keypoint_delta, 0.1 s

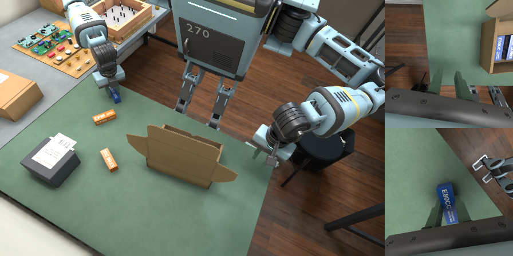R -253 758 684, 0 100 0, 83 0 56, 27. L 297 632 340, 0 100 0, -78 0 62, 26. Base. Camera 777, 10 82 57, 99 -12 0

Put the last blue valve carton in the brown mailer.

R502487498503500502496500498 L500500500500500500500500500 B500500500
